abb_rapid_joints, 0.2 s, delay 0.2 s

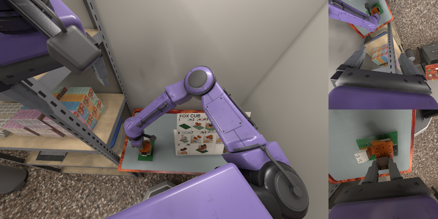R joints 107 2 50 99 -59 -58 33, 403 21 115, 0 0 -100, -92 39 0, 30. L joints 160 27 79 98 87 134 -135, 325 78 620, 26 14 -95, -45 89 1, 94. Torso joints 828. Base. Camera 119 -26 758, 59 -21 -78, -34 -94 0
T_ROB_R: MoveAbsJ [107.4,2.4,50.0,99.2,-59.4,-58.3,33.3], vmax, fine, tool0;
T_ROB_R: g_MoveTo 30.5;
T_ROB_L: MoveAbsJ [160.2,26.9,78.7,98.3,87.3,134.3,-134.6], vmax, fine, tool0;
T_ROB_L: g_MoveTo 94.0;
Set_torso [828.1];
Set_base [0.0,0.0,0.0];

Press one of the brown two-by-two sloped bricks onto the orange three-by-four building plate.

T_ROB_R: MoveAbsJ [108.2,2.5,49.8,100.2,-59.5,-57.8,33.7], vmax, fine, tool0;
T_ROB_R: g_MoveTo 45.5;
T_ROB_L: MoveAbsJ [160.4,26.8,78.7,98.2,87.4,134.5,-134.7], vmax, fine, tool0;
Set_base [-0.1,0.0,0.0];
